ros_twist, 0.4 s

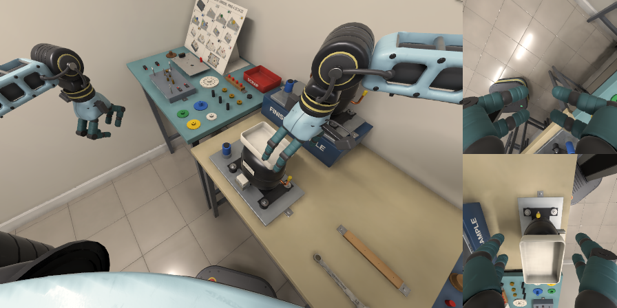R 420 -57 1045, 5 7 -100, -76 65 1, 106, tips 19 -61 132, 19 61 131, -19 61 132, -19 -61 131. L 435 479 960, 0 0 -100, 99 -11 0, 28, tips 19 22 109, 19 -22 109, -19 -22 109, -19 22 108. Base. Camera 125 18 1393, 58 13 -81, 22 -97 0

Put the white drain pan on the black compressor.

right_twist: {linear: {x: -0.116, y: -0.157, z: 0.033}, angular: {x: 0.00, y: 0.00, z: 0.00}}
right_gripper: {position: 0.106}
right_thumb: {thumb_x: 0.000, thumb_y: 0.000, thumb_z: 0.000}
right_index: {index_x: 0.000, index_y: 0.000, index_z: 0.000}
right_middle: {middle_x: 0.000, middle_y: 0.000, middle_z: 0.000}
right_ring: {ring_x: 0.000, ring_y: 0.000, ring_z: 0.000}
left_twist: {linear: {x: 0.000, y: -0.001, z: 0.001}, angular: {x: 0.00, y: 0.00, z: 0.00}}
left_gripper: {position: 0.028}
left_thumb: {thumb_x: 0.000, thumb_y: 0.000, thumb_z: 0.000}
left_index: {index_x: 0.000, index_y: 0.000, index_z: 0.000}
left_middle: {middle_x: 0.000, middle_y: 0.000, middle_z: 0.000}
left_ring: {ring_x: 0.000, ring_y: 0.000, ring_z: 0.000}
cmd_vel: {linear: {x: 0.000, y: 0.000}, angular: {z: 0.000}}
